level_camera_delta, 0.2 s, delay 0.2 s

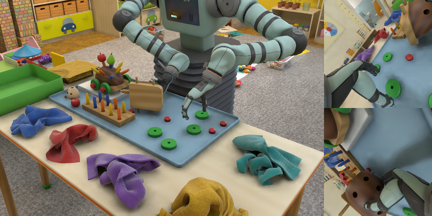R -49 528 1119, -53 -21 -83, -10 98 -18, 34, tips 13 7 105, 13 68 105, 5 38 53. L 106 530 950, 1 100 1, 83 -1 56, 67, tips 13 1 105, 20 -80 105, 5 -79 105. Base. Camera 609, 0 47 88, 100 1 0

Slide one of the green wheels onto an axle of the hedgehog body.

R500500500500500500485t502530494i502475496m500500500 L497519499499501500500t500500500i500500500m500500500 B500500500
